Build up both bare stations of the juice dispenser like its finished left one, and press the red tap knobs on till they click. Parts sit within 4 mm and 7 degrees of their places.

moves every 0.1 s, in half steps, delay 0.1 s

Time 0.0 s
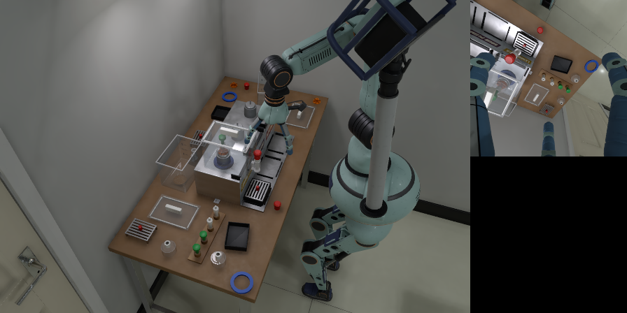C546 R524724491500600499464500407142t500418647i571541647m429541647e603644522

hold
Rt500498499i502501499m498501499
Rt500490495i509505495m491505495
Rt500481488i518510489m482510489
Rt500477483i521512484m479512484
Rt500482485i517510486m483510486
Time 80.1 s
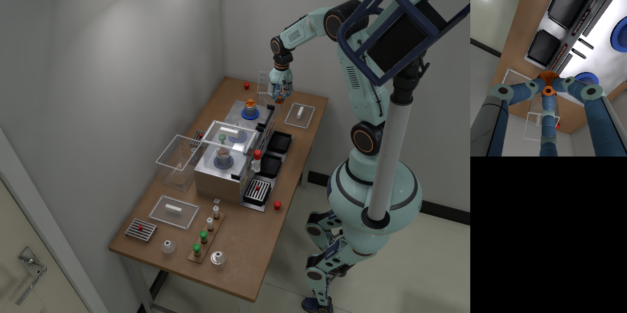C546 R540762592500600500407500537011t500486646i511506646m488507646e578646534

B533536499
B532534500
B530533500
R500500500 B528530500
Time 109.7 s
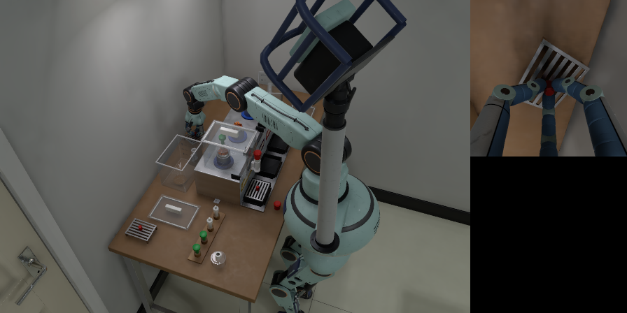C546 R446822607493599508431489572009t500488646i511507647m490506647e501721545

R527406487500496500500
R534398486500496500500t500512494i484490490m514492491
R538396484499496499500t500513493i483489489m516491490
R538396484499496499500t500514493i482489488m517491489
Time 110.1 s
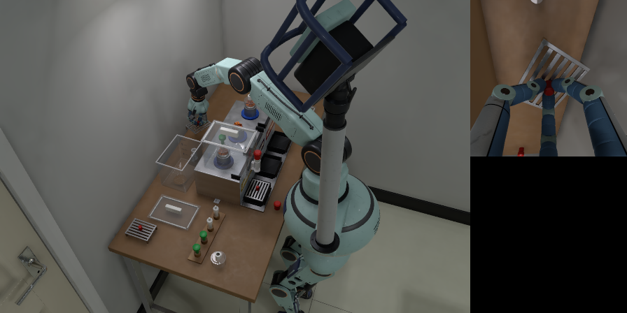C546 R452802604492599508429489570008t500488646i511507647m490506646e505699543

R538398484499494499500
R547404482499494499500
R557410480499492499500
R566416479499492499500
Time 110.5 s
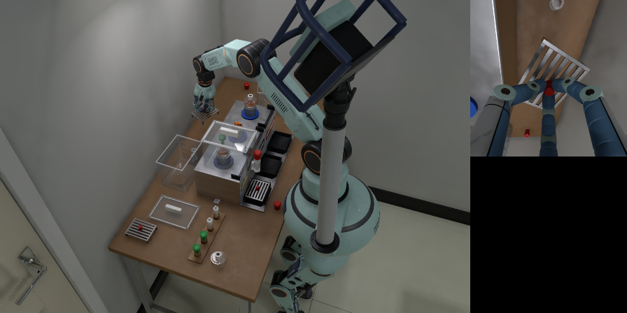C546 R461780600492599508426489567008t500488646i511507647m490506646e512679537

R574422477499490499500
R578426479499490499500
R579428480499490499500
R585434483499490499500
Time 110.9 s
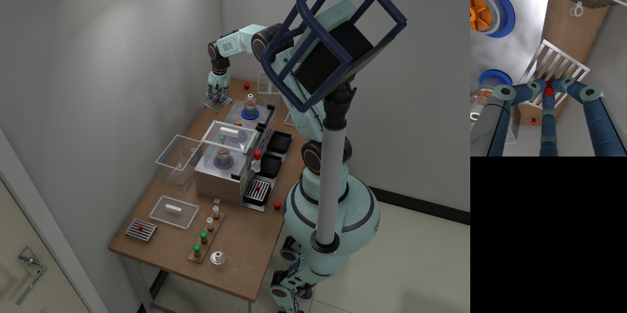C546 R477764596491599507422489561008t500488646i511507647m490506646e524661529

R591442486499488499500
R596460489499488499500
R603478490499488499500
R606492493499486499500
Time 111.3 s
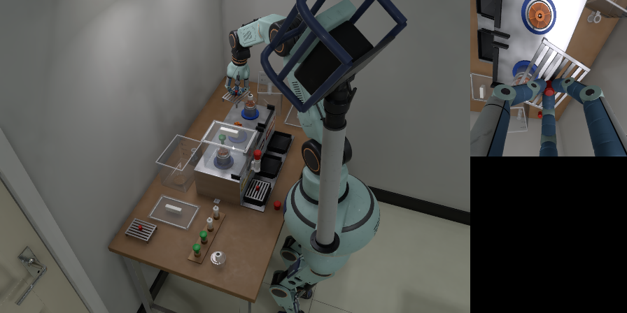C546 R498753592491599506416489554008t500488646i511507647m490506646e536650521

R607502497499486499500
R606518501499486499500
R600534504500488500500
R589552507500490500500t500514492i482488488m516492490
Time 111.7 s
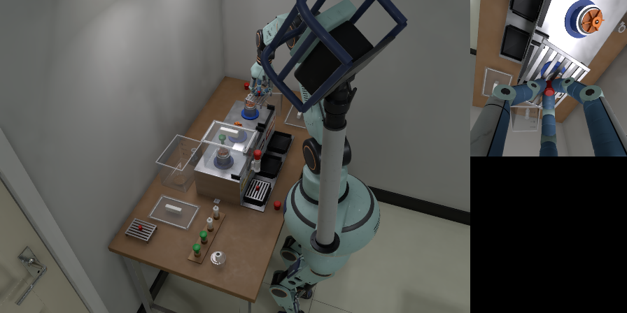C546 R521755592490599504411489545008t500488646i511507647m490506646e545645519

R579566509500490497500
R572578510500490497500
R564584510500492500500
R548592509500494500500
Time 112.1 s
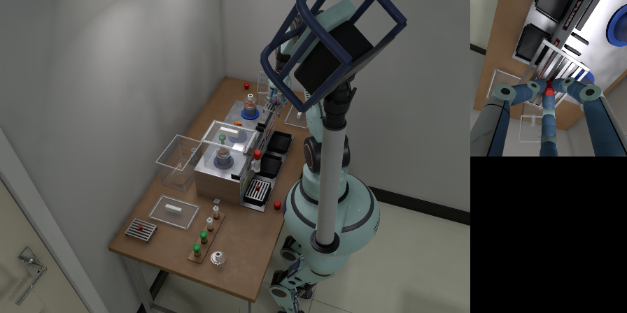C546 R538771594490599504408489538008t500488646i511507647m490506646e550649526

R530598504
R514604503
R504604501
R500600500
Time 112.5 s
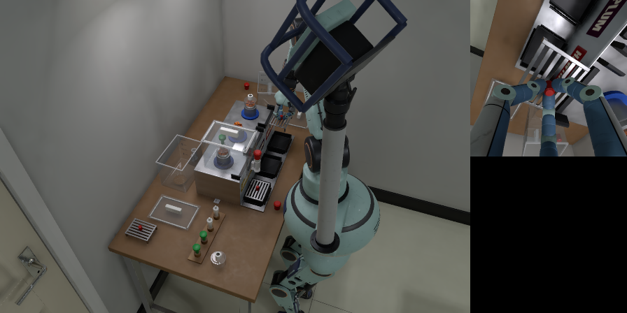C546 R544793595490599503407489536008t500488646i511507647m490506646e552659540

R500590497
R500568497
R500544500
R500522500
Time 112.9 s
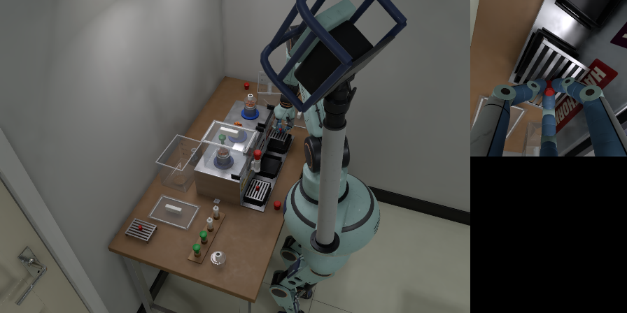C546 R544811595490599503407489536008t500488646i511507647m490506646e551671551

hold
hold
hold
R500500500500498500500
R501504501499496499500
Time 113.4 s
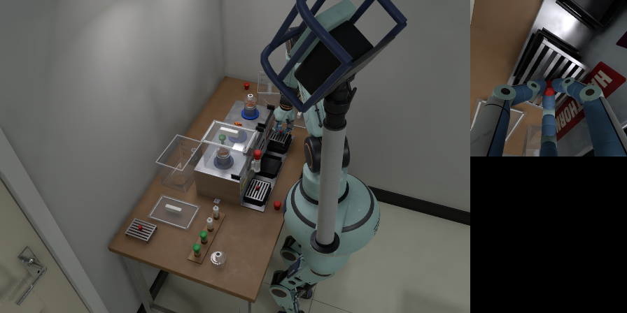C546 R544813595490599504407489536008t500488646i511507647m490506646e550673552

R503508503497494497500
R503510503499494496500
R501510501
R500510500t500514492m516493491
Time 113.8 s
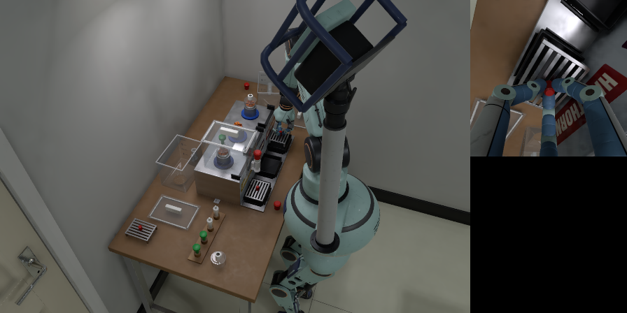C546 R545814596492600502406491533008t500488646i511507647m490506646e550675553

R499510499
R499510499
R500510500
R500510500
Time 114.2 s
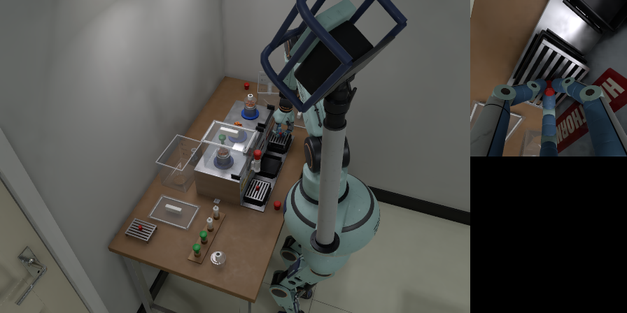C546 R545817595492600502406492533008t500488646i511507647m490506646e550677554

R500512500
R500512500
R500510500
R500510500
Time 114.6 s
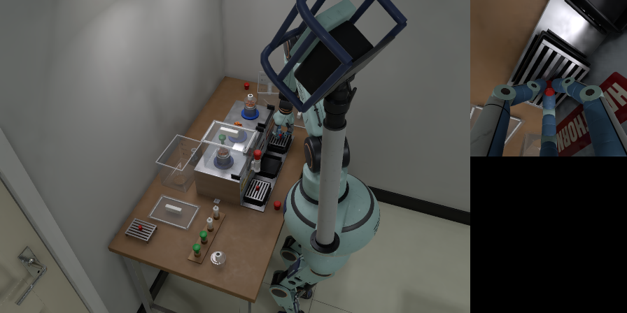C546 R545819595492600502406492533008t500488646i511507647m490506646e549679556

R500510500
R500510500
R500510500
R500510500
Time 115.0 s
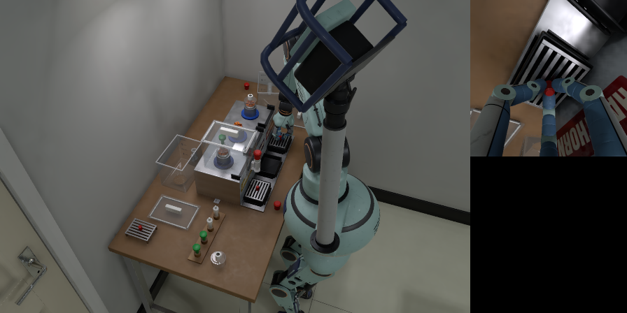C546 R545821595492600502406492533008t500488646i511507647m490506646e549681557

R500508500
R500500500
hold
R500500500
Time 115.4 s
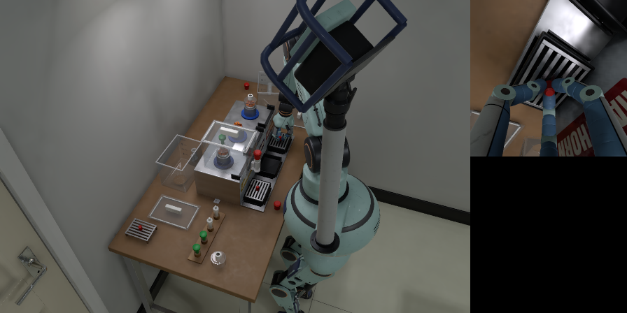C546 R545823595492600502406492532008t500489646i511507647m490507646e549681557

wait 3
Rt500512494i486490491m512494493
Rt500505498i494496497m505498498
Rt500499500i501500500m499500500
Rt500497500i502501500m498501500
Rt500495500i504502500m496502500
Rt500493500i506503500m494504500
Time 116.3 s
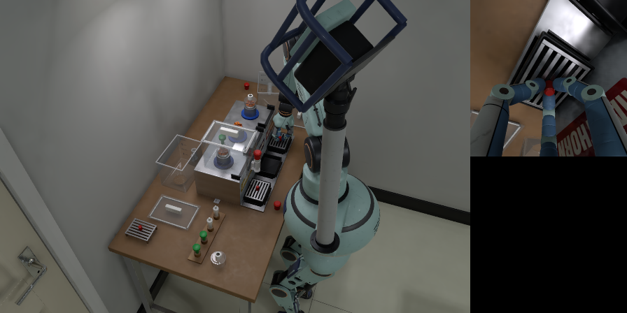C546 R545822595492600502406492533013t500486646i513508647m488507647e549681557

Ri505502500m495503500
Rt500497500
R500498500i501500500m499500500
R500480500
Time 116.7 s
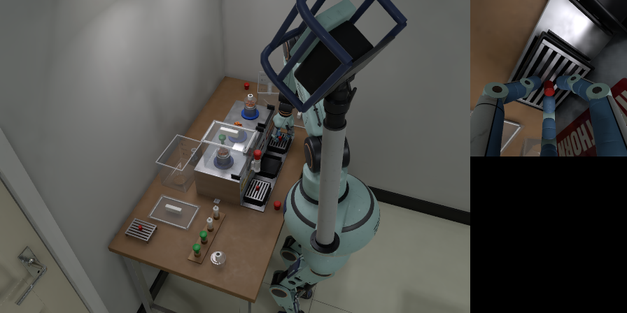C546 R545822595492600502406492533024t500480646i518510647m483510647e549681557

R500454500t500495500i504502500m496502500
R500426500t500483500i514508500m485508500
R499406501t500472500i524514500m475514500
R496398501t500465500i531518500m469518500
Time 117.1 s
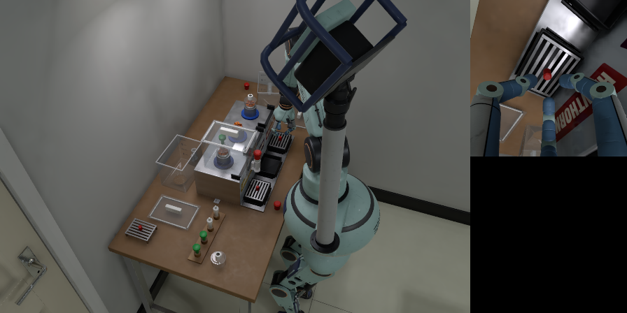C546 R545810596492600503406491533042t500470647i525514647m476514647e550674553

R492396503t500463500i534520499m466520499
R482398504497500500500t500466500i535520498m465520498
R469400508t500471497i527515496m473515496
R458404511t500483496
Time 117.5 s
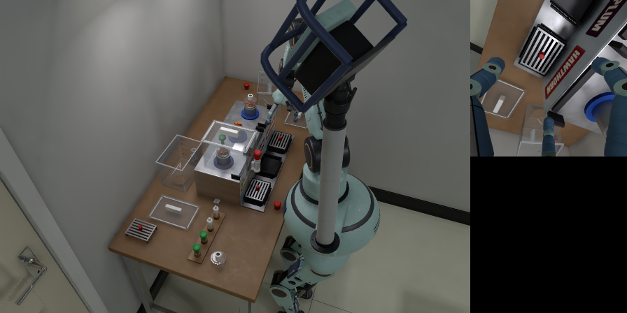C546 R542787596492600502406492533135t500425647i565538647m435538647e550660540

R451408510
R445414510
R438418508
R424430508500498500500
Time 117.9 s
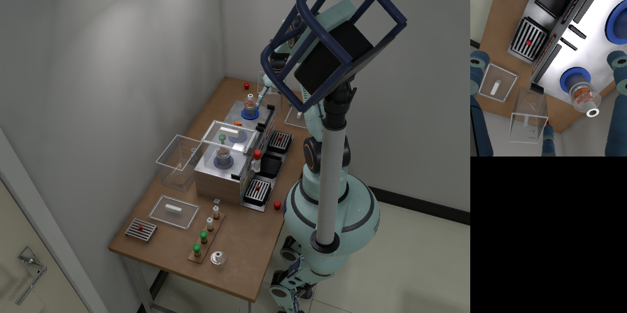C546 R530767598492600502406492533142t500413644i575543644m425543644e548652530

R414446507500494500500
R404464503500486500500
R402480499501478499500
R409492494501470499500
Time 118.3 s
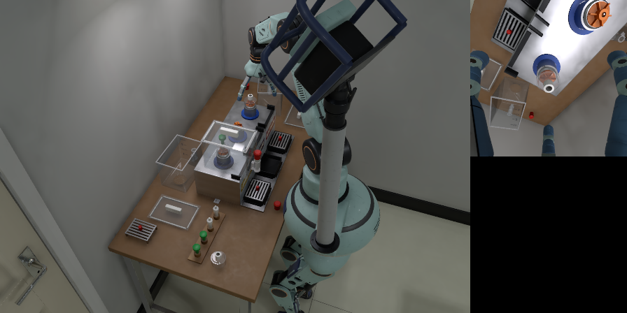C546 R511756599493600501403493525142t500413643i575543644m425543644e542651527

R418500489501466499500
R425506484501466499500
R428510484503464500500
R429514480501464499500
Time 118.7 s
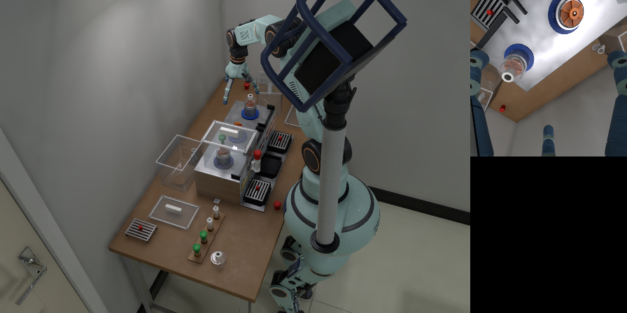C546 R493756596494600501400494500142t500413643i575543644m425543644e533654527

R432516477501464499500
R432516475501464499500
R434520470501466499500
R436520467501466499500
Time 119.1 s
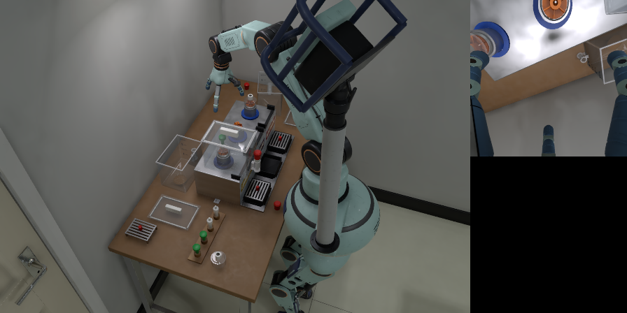C546 R477760591496600501404496472142t500413643i575543644m425543644e526658527

R438522463501464499500
R438524460500464500500
R439526459499466499500
R441528455500466497500
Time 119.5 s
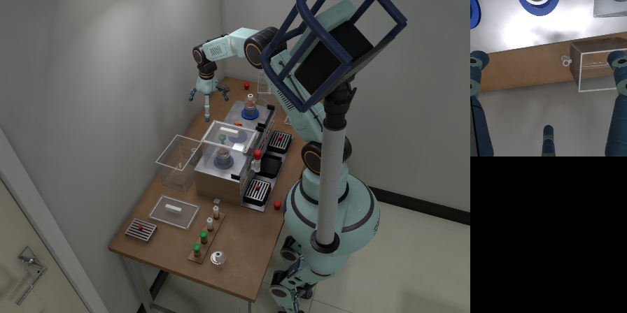C546 R464765583497600500415498447142t500413643i575543644m425543644e518662525

R441528452501464499500
R443530449500464500500
R445532445500466500500
R446536443499466499500
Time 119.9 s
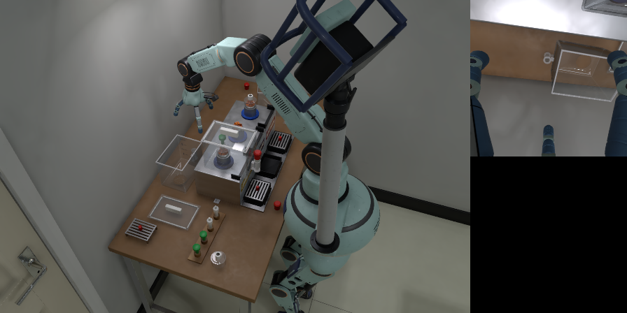C546 R451772572499600500433499426142t500413643i575543644m425543644e510666522

R448538442499466499500
R452544443500468500500
R460546449500474500500
R472544460500480500500
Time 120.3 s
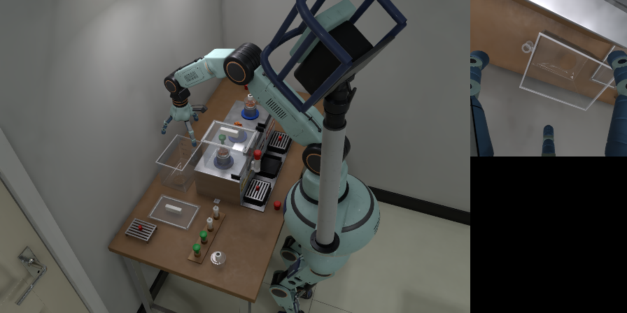C546 R440781559500600500453500412142t500413643i575543644m425543644e502672518

R482534476500488500500
R492520489500494500500
hold
hold
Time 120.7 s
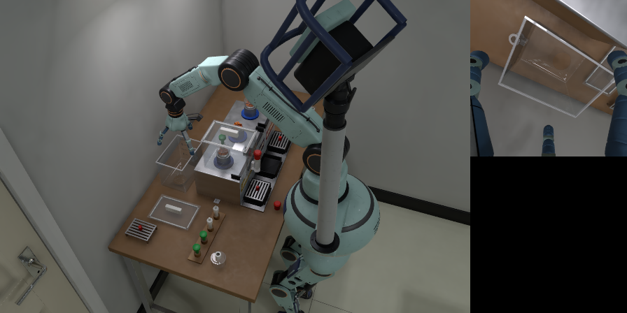C546 R436787554500600500460500408142t500413643i575543644m425543644e498676517

hold
R497516500
R494532500500502500500
R497542500
R499542499t500502501i498499500m501500500
